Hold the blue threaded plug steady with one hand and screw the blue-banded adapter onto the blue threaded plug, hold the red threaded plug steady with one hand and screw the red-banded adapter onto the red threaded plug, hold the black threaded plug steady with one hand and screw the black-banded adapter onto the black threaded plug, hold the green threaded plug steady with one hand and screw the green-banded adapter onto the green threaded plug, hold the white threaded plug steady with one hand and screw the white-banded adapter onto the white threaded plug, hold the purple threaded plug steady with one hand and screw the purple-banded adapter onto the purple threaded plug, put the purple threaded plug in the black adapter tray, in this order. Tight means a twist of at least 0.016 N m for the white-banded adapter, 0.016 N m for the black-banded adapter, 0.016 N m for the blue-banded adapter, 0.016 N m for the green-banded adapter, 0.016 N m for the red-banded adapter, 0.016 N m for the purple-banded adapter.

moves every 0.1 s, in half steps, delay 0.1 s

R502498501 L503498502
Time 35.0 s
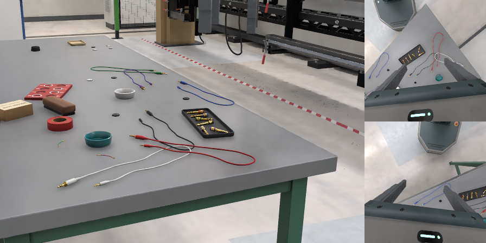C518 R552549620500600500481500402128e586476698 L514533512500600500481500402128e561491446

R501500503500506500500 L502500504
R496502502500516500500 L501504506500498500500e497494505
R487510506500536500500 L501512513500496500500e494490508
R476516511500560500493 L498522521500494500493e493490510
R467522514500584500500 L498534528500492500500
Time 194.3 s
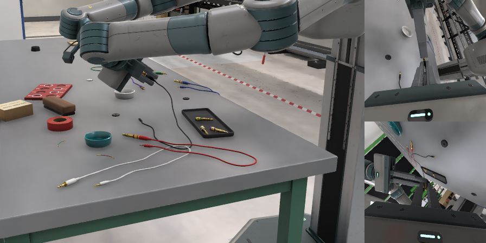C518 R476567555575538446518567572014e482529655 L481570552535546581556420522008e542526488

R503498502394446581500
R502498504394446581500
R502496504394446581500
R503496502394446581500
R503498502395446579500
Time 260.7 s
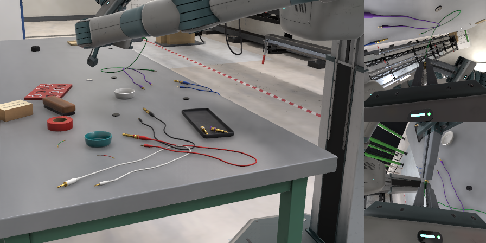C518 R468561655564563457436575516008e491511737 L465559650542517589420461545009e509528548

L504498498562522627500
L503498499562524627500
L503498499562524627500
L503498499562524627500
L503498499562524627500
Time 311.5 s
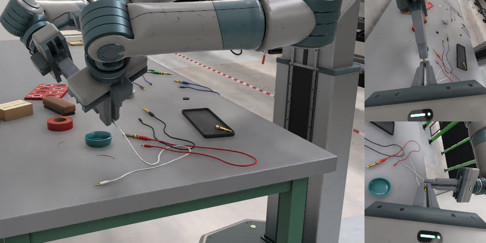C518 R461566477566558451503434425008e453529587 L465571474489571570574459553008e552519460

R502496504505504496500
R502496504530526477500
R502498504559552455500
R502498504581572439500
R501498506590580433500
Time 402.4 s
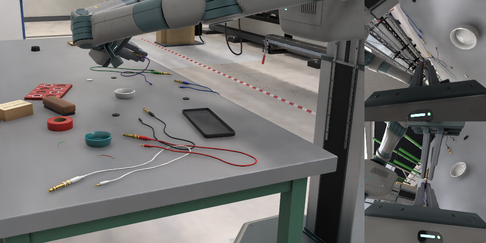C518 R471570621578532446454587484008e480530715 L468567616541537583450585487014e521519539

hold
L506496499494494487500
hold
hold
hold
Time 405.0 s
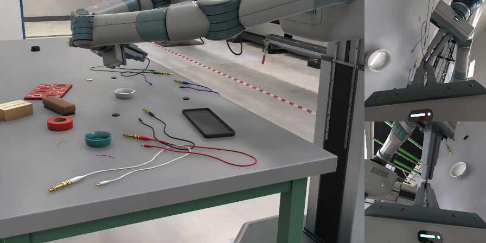C518 R471570621578532446454587484008e480530714 L468567616541537583493410543009e523529539

L506498499560554619500
L504498501560554619500
L503498499560554619500
L503498499560554619500
L506498499560554619500
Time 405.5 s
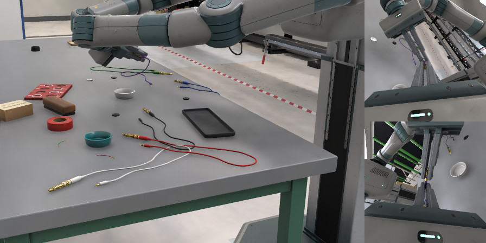C518 R471570621578532446454587484008e480530715 L468567616541537583580441487009e524533540

L506498499560552619500
L506498499560552619500
L504498498561552617500
L504498498560554619500
L504498501560554619500
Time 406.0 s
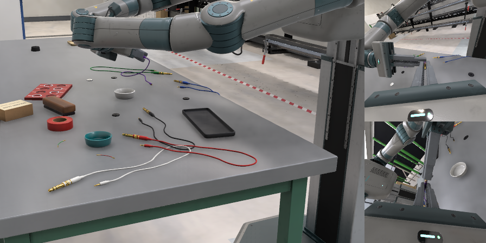C518 R471570621578532446454587484008e480530714 L468567616541536584578533447009e524536542

L504496501560554619500
L506498499549544597500
L504498498531526561500
hold
hold
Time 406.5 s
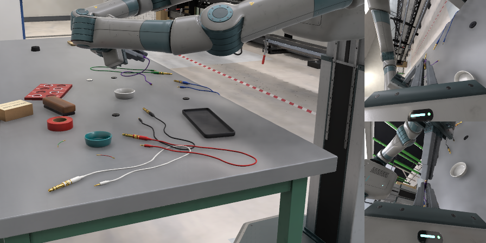C518 R471570621578532446454587484008e480530715 L468567616541537583520585452009e524537543

hold
hold
L506498499479484462506
L506498499460466423500
L506496499444452393500
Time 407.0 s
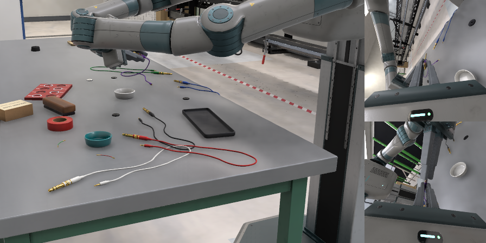C518 R471570621578532446454587484008e480530714 L468567616541537583527582450015e525538543

L506496499440448384500e493480500
L504496498441448382500
L503496499441446382500
L503496499441446382500
L504498501439446383500
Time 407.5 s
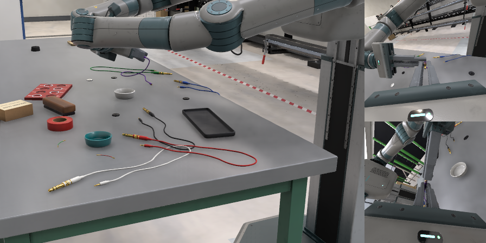C518 R471570621578532446454587484008e480530715 L468567616541537584590497457015e524534541

L506498499440448381500
L506498499440448381500
L506496499440446381500
L504496501439446383500
L504496498439446383500
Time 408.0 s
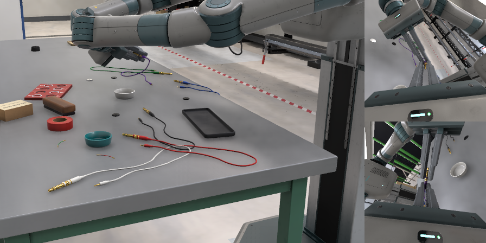C518 R471570621578532446454587484008e480530715 L468567616541537583557418508015e523532539

L504498498440446384500
L504498498441446382500
L506498499441446382500
L504498501440448381500
L503498499440448381500
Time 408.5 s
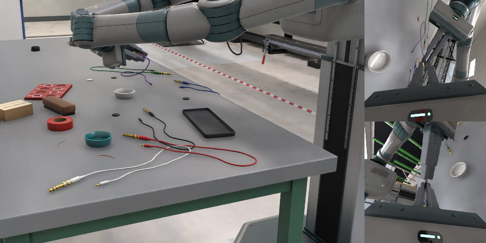C518 R471570621578532446454587484008e480530715 L468567616541537584476416549015e523529538

L504496501440448381500e490474515
L504498498439446383500
L506496499439448383500
L505496496439448383500
L506498499440448381500
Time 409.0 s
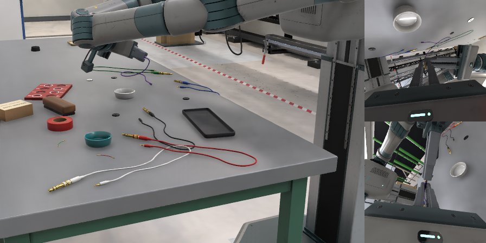C518 R471570621578532446454587484008e480530715 L468567616541537583410502544015e522524539

L504498498439446383500
L504498501439446383500
L506498499439446383500
L506498499441448382500
L506498499444450389500
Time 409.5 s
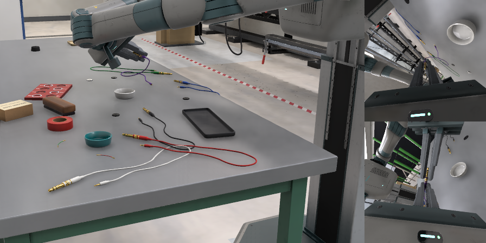C518 R471570621578532446454587484008e480530715 L468567616541537583435576498015e521520538

L506498499459464420500
L504496498478480457500
hold
hold
L504498501
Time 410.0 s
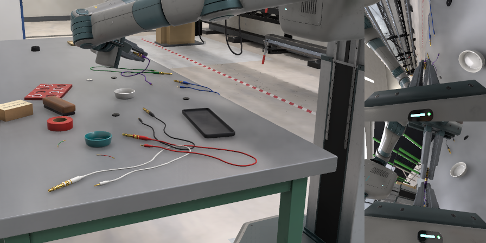C518 R471570621578532446454587484008e480530715 L468567616541537583477593470015e521518539

hold
L504498501500500500494
L506498499
hold
hold
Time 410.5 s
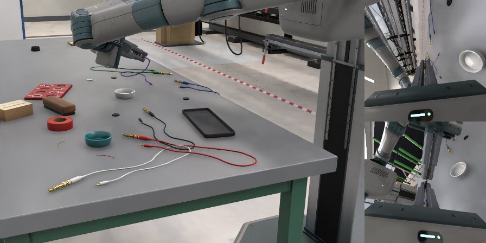C518 R471570621578532446454587484008e480530715 L468567616541537584477593470009e521518539

L506498499510510521500
L506498499529526558500
L506498499546542593500
L506498499557550612500
L506498499559552618500
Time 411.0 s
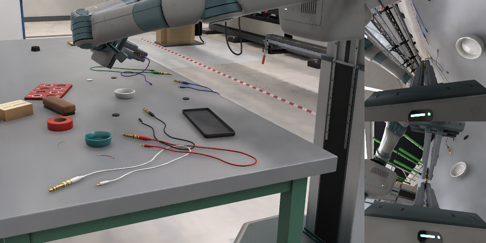C518 R472570621578532446454587484008e480530715 L468567616541537583444582491009e521520539

L506498499560552619500
L504498498560552619500
L504498498560554619500
L504498498560554619500
L504498501560552619500
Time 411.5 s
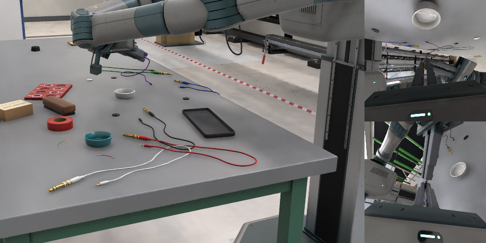C518 R471570621578532446454587484008e480530714 L468567616541537583412495546009e522525539

L504498501560552619500
L506498499560552619500
L504498498560552619500
L504498498560552619500e497514515
L504498501560554619500
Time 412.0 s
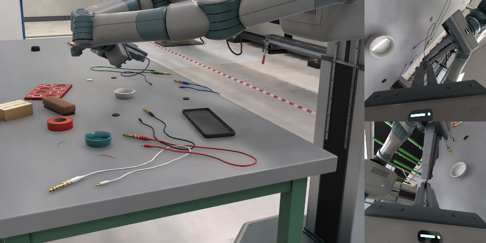C518 R471570621578532446454587484008e480530714 L468567616541537583474417550009e523529538

L503498499560554619500
L504498501560554619500
L506498499561552617500
L506498499561552617500
L504498498560552619500
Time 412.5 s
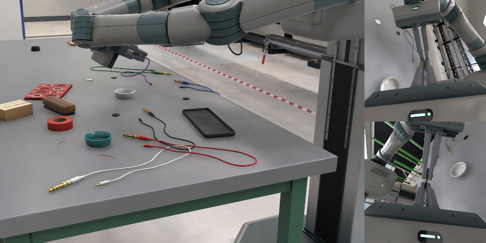C518 R471570621578532446454587484008e480530714 L468567616541537583555417510009e523531540

L503496499560552619500
L504498501560554619500
L504498501560554619500
L504498501560554619500
L506496499560552619497
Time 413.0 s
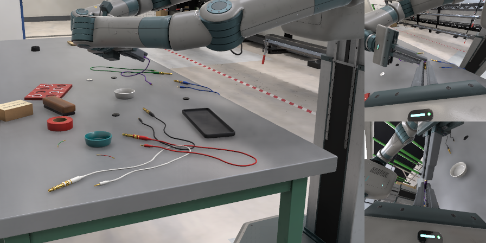C518 R471570621578532446454587484008e480530714 L468567616541537583591495458009e524534541

L506496499560552619500
L506496499560554619500
L506498499560554619500
L504498501550544598500
L504498501531528561500
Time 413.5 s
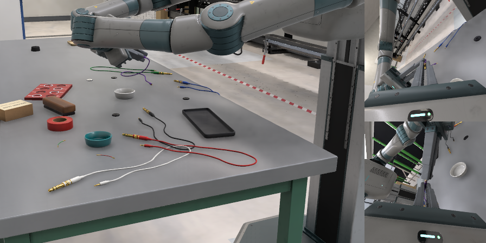C518 R471570621578532446453587484008e480530715 L468567616541537583537577448009e524537542

L504498498
hold
hold
hold
L506498499502500501512
hold
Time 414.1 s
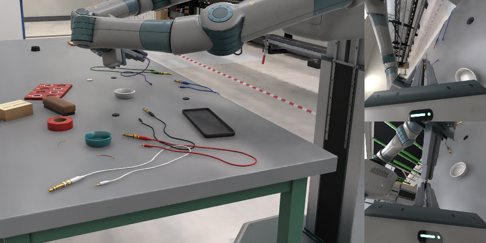C518 R471570621578532446453587484008e480530714 L468567616541537583517587453008e524537543

hold
hold
L504496498
L502494494
L498492489
L494486477
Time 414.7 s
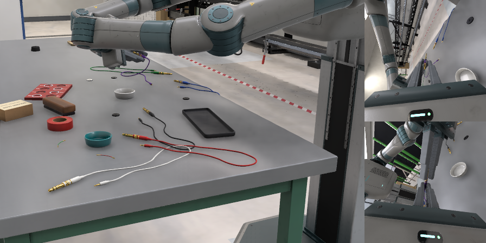C518 R471570621578532446454587484008e480530714 L468567616541536583517587454020e524537543

R504498498 L490482465
R507500490501500506500 L487478451498498499500
R514500478504498512500 L487476441493496496500
R526504457508496524500 L491476434484492485500
R539508434510494535500 L496478430474484471500
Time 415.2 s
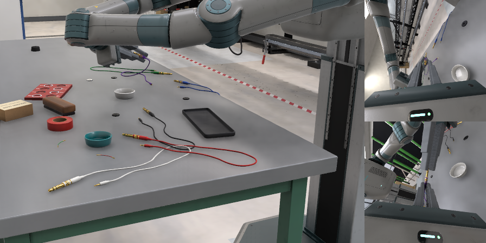C518 R472570620578534447452586484008e480530714 L465564608541537584518587453020e523532543

R550512413514492548500 L500480431460474452500
R556514398516490556500e472456455 L506480430449462440500
R559514393518488560500e465446436 L510480430441454430500
R561514389520486561500 L513484430436448426503
R561514389521484559500 L514484428436442426500e514462432
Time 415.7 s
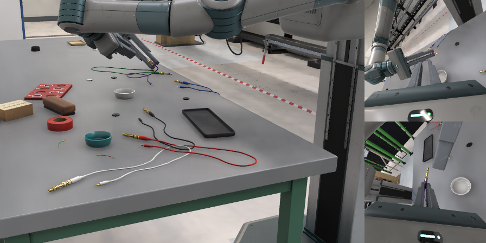C518 R483574600562566458424564488008e474520705 L464560592538548579559552439023e524525531

R560514391522484558500 L516486429436438426500
R558514390525482557500 L519488428437436429500
R558514390525480557500 L520490429440432431500
R560514388527480556500 L520488429440428434500
R561516389527480554500 L520490429442426435503
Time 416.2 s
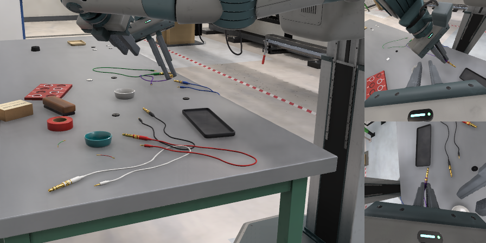C518 R495577577533592478406530484008e468506672 L467558578534563570593487467023e530517515

R561516389527480549500 L520488429443422438500
R560520391523482544500e548454294 L522490431443420441500
R558526394518486534500e558478315 L521488432444418444500e528448451
R557536399513490523500e562500342 L521490432445414445503e527446456
R548548417e551526383 L521488432448412449500
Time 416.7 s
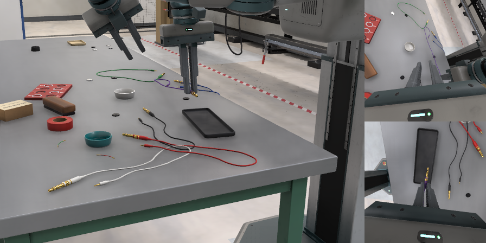C518 R507581556505600496403504475008e475497637 L471556564529575560581448526026e535510505

R538560436 L520492434448410451500
R522556464 L519492438454416457500
R510542485497500501500 L515492448459424464500
R504522498 L512492460469442475500
L508492474479458484500
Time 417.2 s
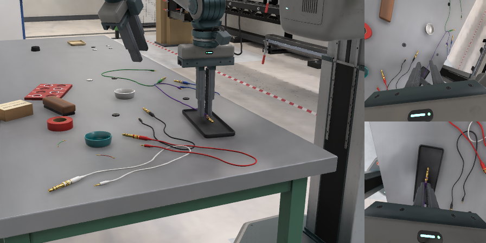C518 R514593543500600500404500473008e483504620 L475555549523586547521449583029e543496495

R502502504 L506496487488478492500
hold
hold
hold
hold
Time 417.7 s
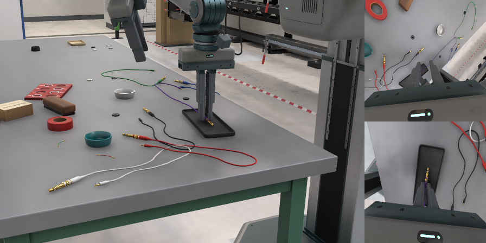C518 R514594543500600499404500473008e483504620 L476554546521588543507454589029e544495494

hold
hold
R499498504 L500498507
R498498506
L498498506
hold
